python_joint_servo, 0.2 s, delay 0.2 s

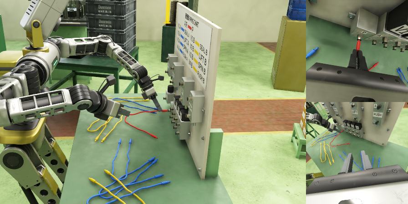R joints 92 106 -86 122 -51 46 -43, 390 -322 287, 59 62 -51, 72 -69 0, 26. L joints 88 38 -108 89 -110 43 64, 579 142 84, 48 -24 -85, -2 -97 26, 4. Torso joints 413. Base. Camera 383 -1331 758, 10 91 -39, 99 -9 3
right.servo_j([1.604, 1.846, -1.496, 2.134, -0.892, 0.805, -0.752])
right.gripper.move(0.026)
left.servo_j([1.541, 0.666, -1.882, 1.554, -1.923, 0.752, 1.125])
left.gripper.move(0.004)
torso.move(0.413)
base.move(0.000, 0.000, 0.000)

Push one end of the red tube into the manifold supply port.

right.servo_j([1.602, 1.838, -1.497, 2.129, -0.894, 0.804, -0.750])
left.servo_j([1.536, 0.649, -1.876, 1.511, -1.940, 0.733, 1.124])
left.gripper.move(0.000)
